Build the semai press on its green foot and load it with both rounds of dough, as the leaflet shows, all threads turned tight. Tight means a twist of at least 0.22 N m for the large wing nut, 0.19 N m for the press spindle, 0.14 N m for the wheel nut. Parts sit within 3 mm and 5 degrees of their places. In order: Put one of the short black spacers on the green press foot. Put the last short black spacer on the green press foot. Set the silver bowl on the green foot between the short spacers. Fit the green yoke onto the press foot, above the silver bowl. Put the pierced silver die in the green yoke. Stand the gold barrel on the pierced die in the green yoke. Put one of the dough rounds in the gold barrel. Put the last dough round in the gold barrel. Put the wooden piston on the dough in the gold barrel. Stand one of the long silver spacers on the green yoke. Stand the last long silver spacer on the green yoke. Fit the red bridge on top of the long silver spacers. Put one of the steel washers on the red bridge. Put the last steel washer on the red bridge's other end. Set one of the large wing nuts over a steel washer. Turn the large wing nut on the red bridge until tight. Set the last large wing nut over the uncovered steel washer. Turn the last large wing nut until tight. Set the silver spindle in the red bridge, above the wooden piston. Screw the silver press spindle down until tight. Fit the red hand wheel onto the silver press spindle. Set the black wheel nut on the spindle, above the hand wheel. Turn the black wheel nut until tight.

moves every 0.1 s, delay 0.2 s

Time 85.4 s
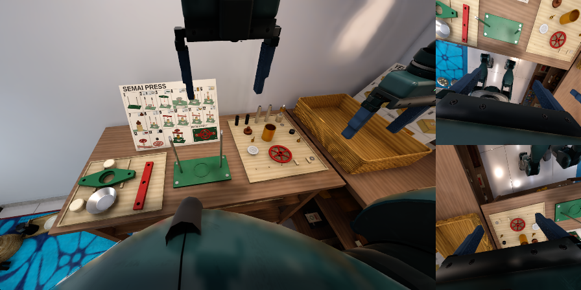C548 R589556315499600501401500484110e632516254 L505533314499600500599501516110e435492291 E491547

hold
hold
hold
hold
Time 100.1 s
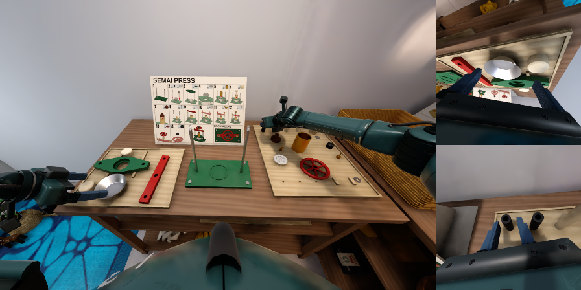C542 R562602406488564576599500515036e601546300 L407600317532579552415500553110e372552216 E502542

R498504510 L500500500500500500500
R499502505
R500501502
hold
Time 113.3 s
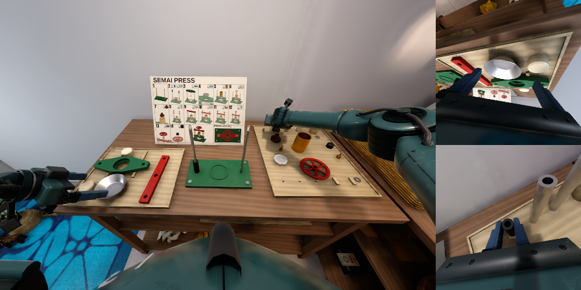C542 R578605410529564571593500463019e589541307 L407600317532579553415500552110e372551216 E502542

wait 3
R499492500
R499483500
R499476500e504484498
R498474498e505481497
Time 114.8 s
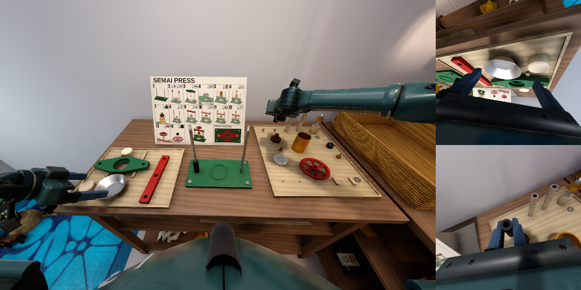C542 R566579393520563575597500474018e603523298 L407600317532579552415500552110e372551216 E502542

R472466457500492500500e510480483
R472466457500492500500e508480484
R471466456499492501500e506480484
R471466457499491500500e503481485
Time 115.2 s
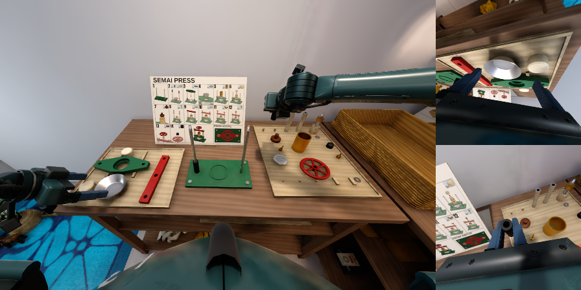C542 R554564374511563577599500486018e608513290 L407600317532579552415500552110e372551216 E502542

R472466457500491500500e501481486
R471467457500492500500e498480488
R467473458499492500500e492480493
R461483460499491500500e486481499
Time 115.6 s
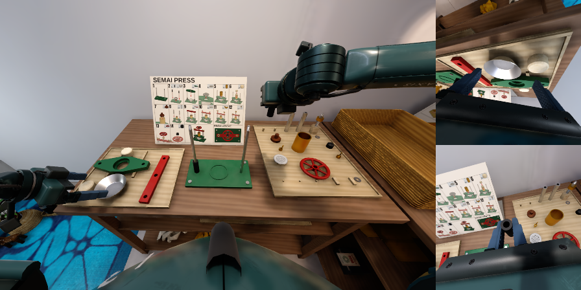C542 R543551358502564577600500498018e610504283 L407600317532579552415500552110e372551216 E502542

R459500469500491500500e479486509
R460513478500493500500e475492517
R469516487500495500500e478496516
R480511492500496501500e485498509
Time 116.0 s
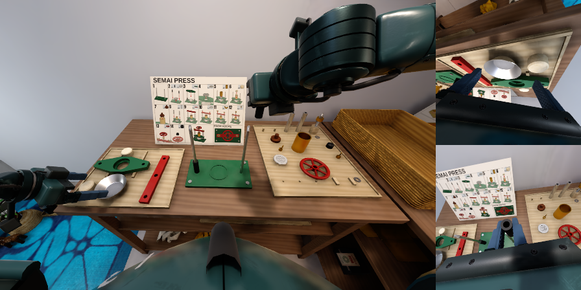C542 R526542339491563577599499512018e604497283 L407600317532579553415500552110e372551216 E502542

R490506496e493500505
R495503499
R498501500
hold
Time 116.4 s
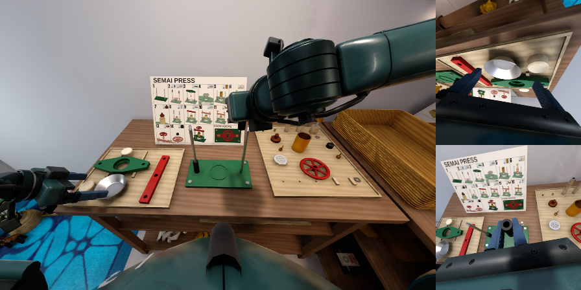C542 R516547334486563576598500518018e597496288 L407600317532579553415500552110e372551216 E502542

hold
hold
hold
R506500505
R512501511499500500500
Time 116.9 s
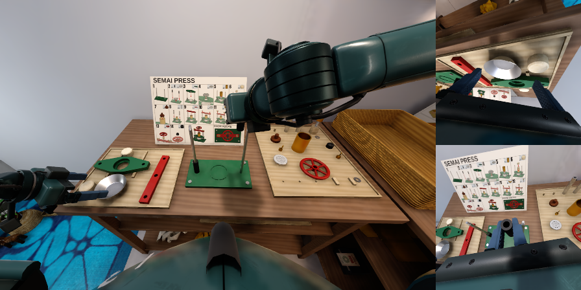C542 R516547334486563576598500518018e597496288 L407600317532579552415500552110e372551216 E502542

R516501515
R516501515
R511502510
R506504506
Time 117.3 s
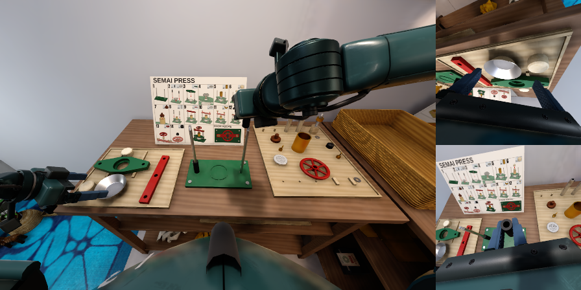C542 R521548339486564575598500518018e601498287 L407600317532579552415500552110e372551216 E502542

R502505504
R501506503
R500508502
R500509500
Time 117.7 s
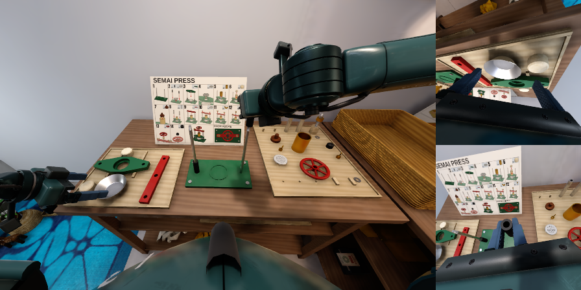C542 R523549342486564576598500518018e604501287 L407600317532579553415500552110e372551216 E502542

hold
R500501500
hold
hold
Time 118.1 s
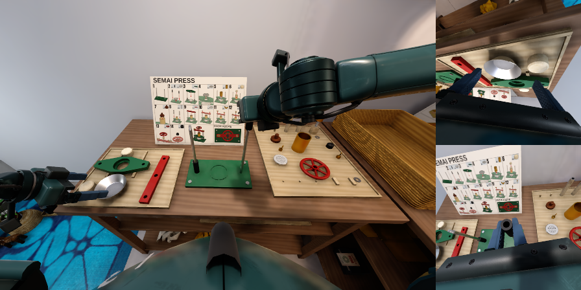C542 R524552342486564576598500518018e604502288 L407600317532579553415500552110e372551216 E502542

R500510500e500500501
R500521500
R500533500
R500541500
R500546500e495523516
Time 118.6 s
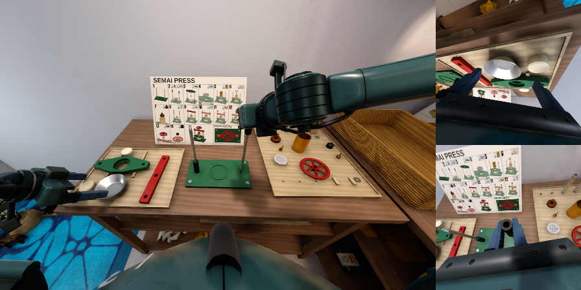C542 R523558342486564576598500518018e603503289 L407600317532579553415500552110e372551216 E502542

R500548499499499500500e495524515
R500548499e495528515
R500548500e493530515
R500546500e492530513
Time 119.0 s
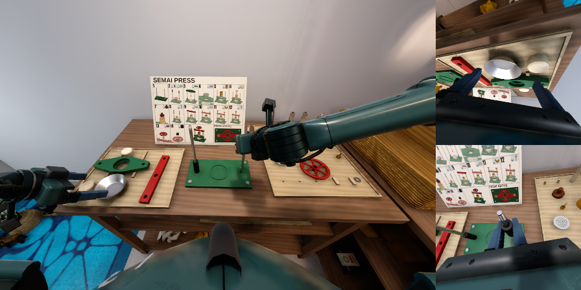C542 R524576342486564575598500518018e601513296 L407600317532579553415500552110e372551216 E502542

R500542500e492528511
R500533500e496523507
R500524500e495516505
R500517499
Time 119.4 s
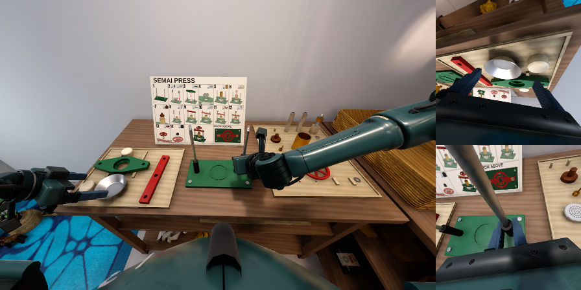C542 R523598342486565575598500518018e598526301 L407600317532579553415500552110e372552216 E502542

R500512500
hold
R500502500
R500501499500500500500
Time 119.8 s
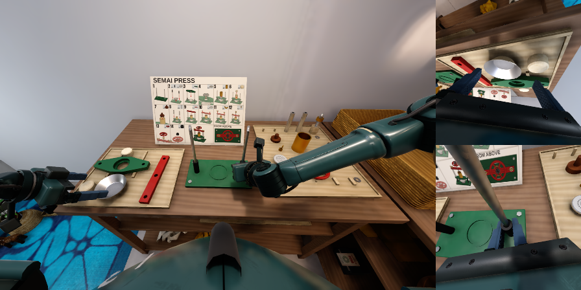C542 R524604343486564575598501518018e597532303 L407600317532579553415500552110e372551216 E502542

hold
hold
R500501500500500500516
hold
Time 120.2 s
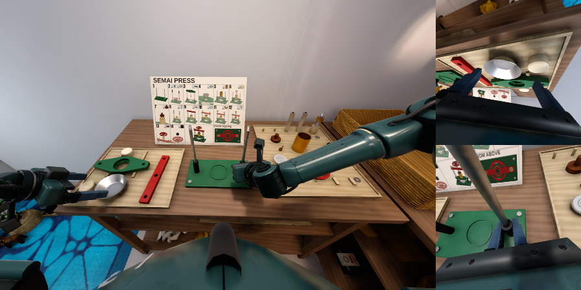C542 R524604343486564575598501518018e597533303 L407600317532579553415500552110e372551216 E502542

hold
hold
hold
hold
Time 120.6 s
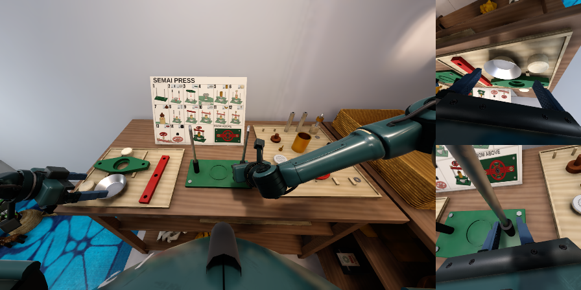C542 R524605342486564575598501518034e597533303 L407600317532579552415500552110e372551216 E502542

R504500491496500499500 L505505503
R508500479493500498508 L511511506
R514500466489501498500e511488492 L515516509
R520500456484501497512e518484487 L516518511
R531499453478501496500e527478477 L512516510e493486522
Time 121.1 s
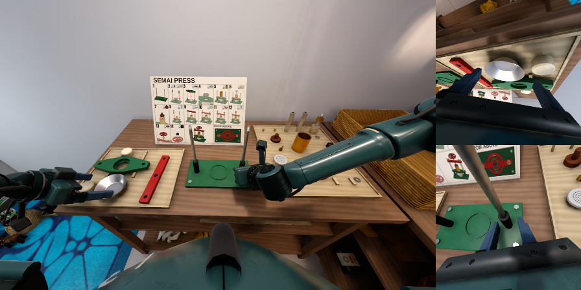C542 R526605336487570571598500518042e598532302 L410603319532579552415500552110e371550218 E502542

R541498458473501495508e537479466 L508512508501500500497e495486518
R547497485472502494500e539487462 L504507504
R549496514473501495506e531497467 L501502502500500500497
R548494532475501496500e518499480
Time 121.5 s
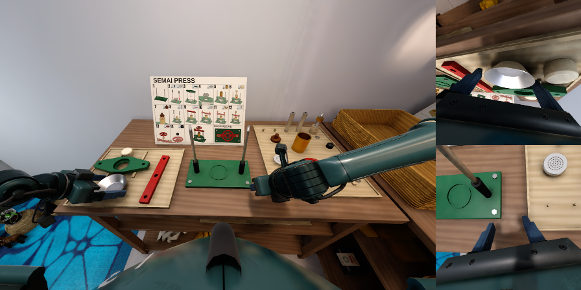C542 R540604319493590544599500517058e610524292 L415609323532579553415500552107e368546227 E502542

R545494538478501497504e504498495 L499500500500500500497
R537494541482500497500
R529495542486500498500 L500500500500500500497
R518497542492500498500
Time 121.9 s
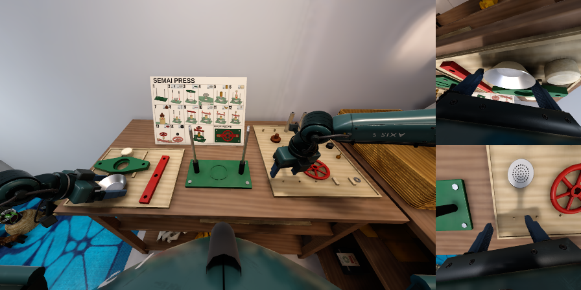C542 R560602333498599511599500515069e618522283 L415610323532579553415500552101e368545228 E502542

R508499540497500499500 L500500500500500501497
R503500533
R501500525 L500500500500500500497
R501500514
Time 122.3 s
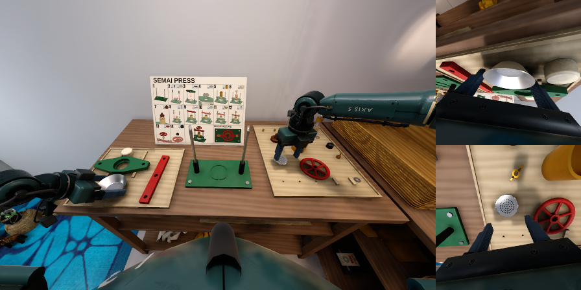C542 R567601348500600500599500515069e611524291 L415610323532579553415500552095e368545228 E502542

hold
R500500500
hold
L500498500
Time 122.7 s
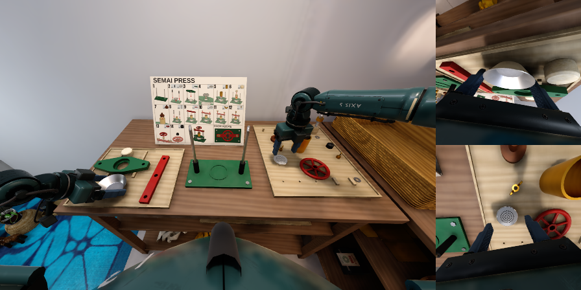C542 R567601355500600500599500515069e607525295 L415610323532579553415500552095e368545228 E502542

L500491500500499500500
L503484501499498500500
L514482505497491501500
L526483510496484502500
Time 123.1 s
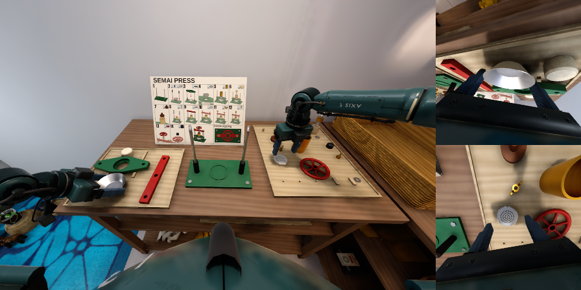C542 R567601355500600501599500515069e607525295 L415607323531579553414500551095e368545227 E502542

L535485512496480502500
L538486512495478502500
L545489510496478501500
L555492506497481499500
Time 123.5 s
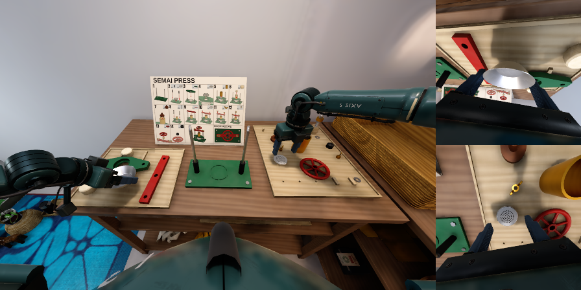C542 R567600355500600501599500515069e607525295 L426600326517583553405500531095e367542240 E502542

L561497500499486498500
L562501495501491499500
L562504492502495499500
L562505490503496498500
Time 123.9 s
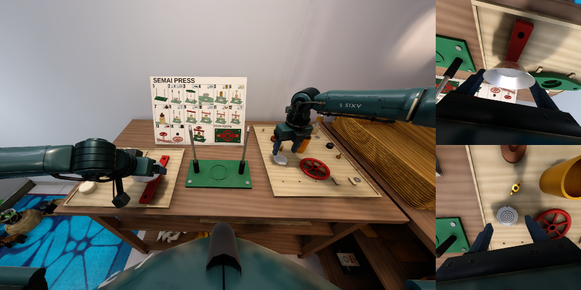C542 R567601355500600501599500515069e607525295 L449598327503586551400499507095e376533274 E502542

L562504488e561504556
L562502487502499499500e567504548
Re498497501 L560498490503501499500e566503538
L555496496503502499500e559504526
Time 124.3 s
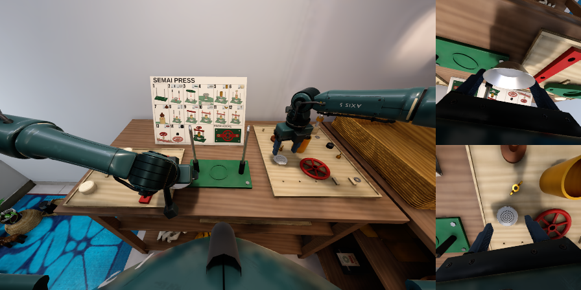C542 R567600355500600501599500515069e607525295 L474600323501584554400500502095e399533301 E502542

L544497509502502499500e545501515
L531501524502501499500
L519502534503500500500
L514503536
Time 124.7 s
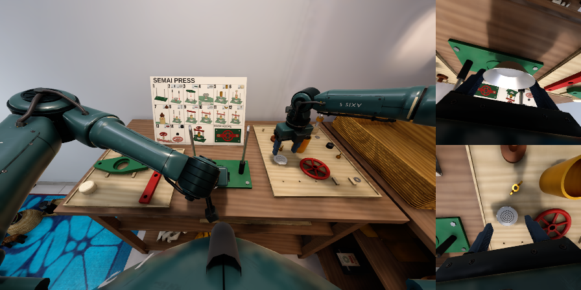C542 R567600355500600501599500515069e607524295 L495599325502582558400500503095e424535314 E502542

L511502532502500500500
L508501525502500499500
L505501516
L503501508
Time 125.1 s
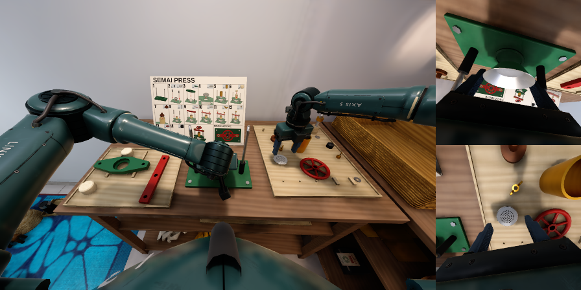C542 R567600355500600501599500515069e607524295 L502600339501579561400500503095e429536315 E502542

hold
hold
hold
hold
hold
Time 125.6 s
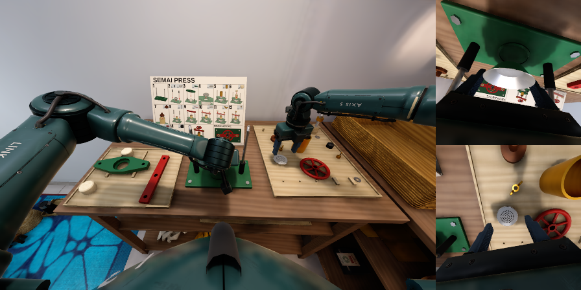C542 R567600355500600501599500515069e607524295 L503600342502579561400500503095e430537315 E502542

hold
L499506500
L499513499
L498516498
L499514498e504504501
L500510500501499500500e504502500
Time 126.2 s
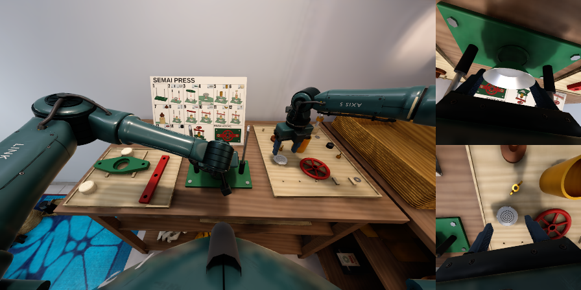C542 R567600355500600501599500515069e607524295 L503602342502579561400501503095e430538315 E502542

L500507500
L500507500500500500500
L500508500
hold
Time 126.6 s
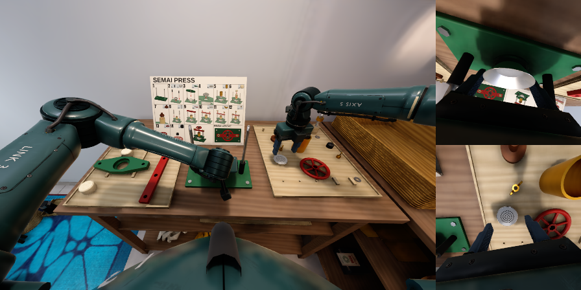C542 R567600355500600501599500515069e607524295 L502608341501579562400500502095e431540315 E502542

hold
hold
L499503499499500500512
hold
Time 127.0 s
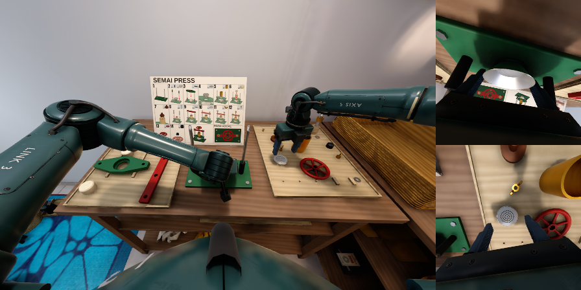C542 R567600355500600501599500515069e607524295 L502609342502578562400500502095e431541315 E502542

hold
hold
hold
hold
L500496492
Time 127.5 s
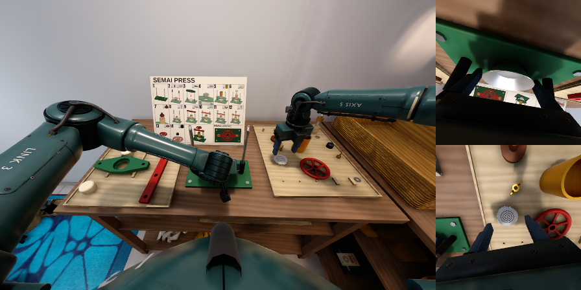C542 R567600355500600501599500515069e607524295 L502610341502579561400500502107e431541315 E502542

L500491482
L500485471
L496482464500502500497
Re500500500 L479486467498510500500e473486494
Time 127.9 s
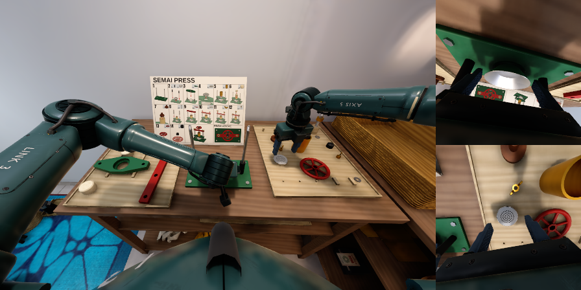C542 R567600355500600501599500515069e607524295 L502607336502579561400500502107e431541315 E502542

L461492474495518501500
L449497481493524502500
L445499487493527503497e416482453
L444500495493527504500e421482441
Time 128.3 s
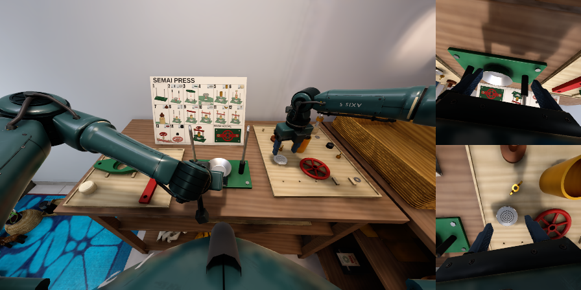C542 R567600355500600501599500515069e607524295 L491602323512582556402500521104e419536312 E502542

L446500501493526504497e434482436
L450500508493525504500e456481444
L456498513494523504500e473485457
L458498516495522504500e480497466
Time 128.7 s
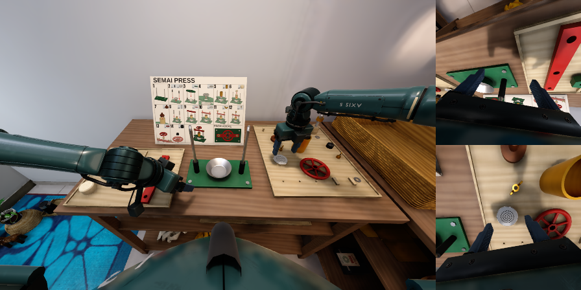C542 R567600355500600501599500515069e607524295 L468602321528588539417501556098e386529289 E502542

L459499516495521504500e484511474
L459499516495521505497e488516482
L455499517495523506500
L451499520496526506497
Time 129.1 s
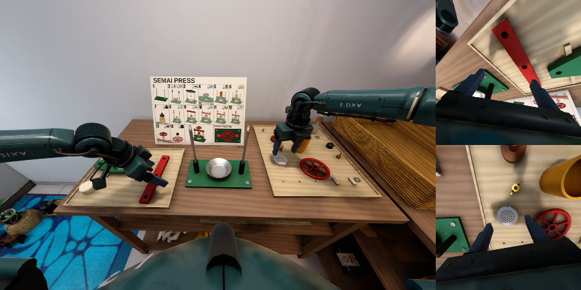C542 R567601355500600501599500515069e607524295 L450601328534591523439502579095e376527273 E502542

L448499521496527506500
L447498522497527507500
L451498521498525507500
L458499518498522506500
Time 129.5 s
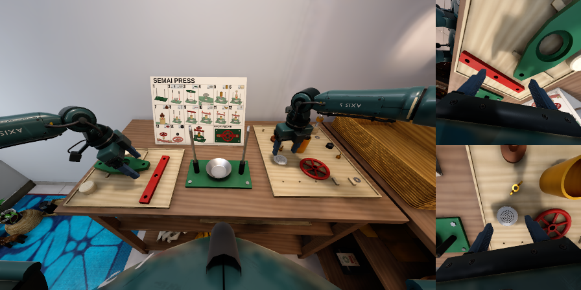C542 R567601355500600501599500515069e607524295 L428601337531595506471503596092e375530271 E502542

L467499515499517505500
L477499511500512504497
L487500506
L495500502500502501500
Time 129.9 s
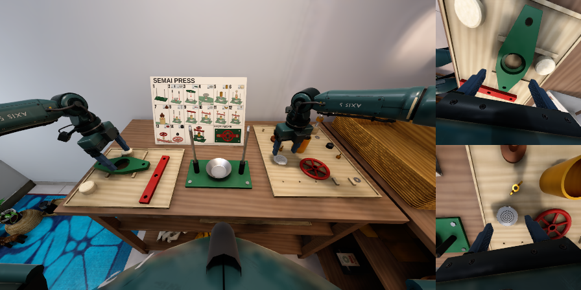C542 R567601355500600501599500515069e607524295 L411600345524597496500504600092e377530277 E502542

hold
L500500500
hold
hold
L499507500502500501500e500498500
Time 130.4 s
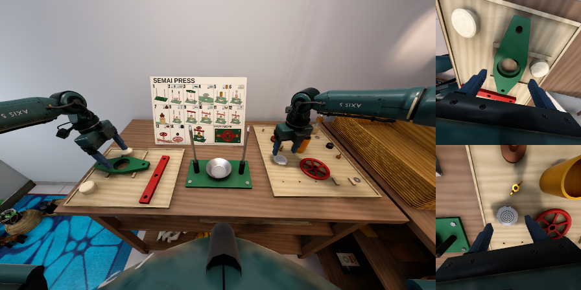C542 R567601355500600501599500515069e607524295 L409600346522597495504504600089e378530278 E502542

L498514499503500502500
L498519498503500502500
L499521499502499501500
L500518499
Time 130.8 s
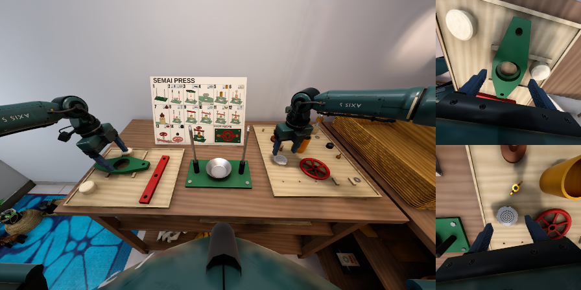C542 R567601355500600501599500515069e607524295 L409603346521598497504502600089e378530277 E502542

L501514500501500500500
L501513499499500500460
L501509498498500500460
L501508497497501500460
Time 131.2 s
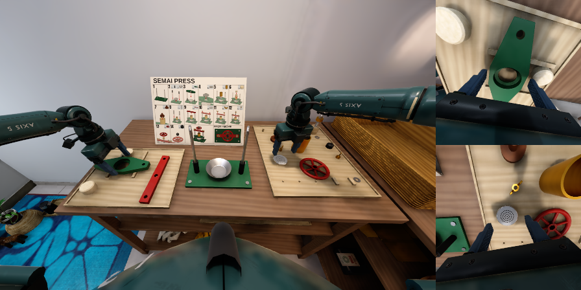C542 R567601355500600501599500515069e607524295 L408609346520598502503497600088e377532277 E502542

L500507498497501500460
L500507498497500500490
L500507498497500500490
L500507498497500500490
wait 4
L500498498
L501488497
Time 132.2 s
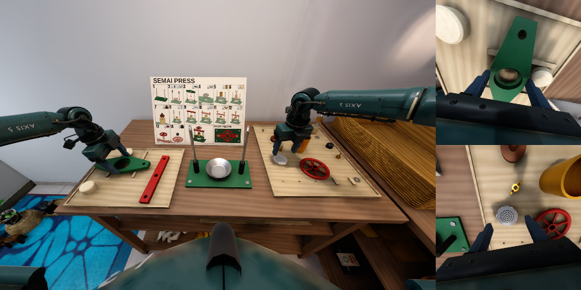C542 R567601355500600501599500515069e607524295 L409610346520598502503497600076e377532277 E502542

L509474496
L520464494
L531459489
L540458485e501484497
